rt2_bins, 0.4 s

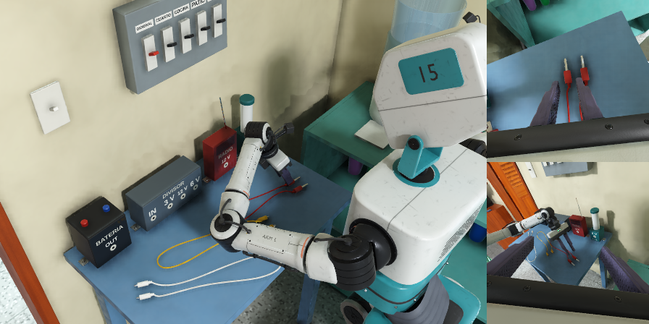R 301 -323 394, 58 71 -39, 60 -70 -39, 128. L 475 -47 51, -7 -44 -89, -99 16 0, 32. Base. Camera -209 812 1111, 52 -52 -68, -69 -72 1

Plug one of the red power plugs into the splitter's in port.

0 128 128 128 128 128 128 0 126 116 108 128 128 131 192 128 128 128
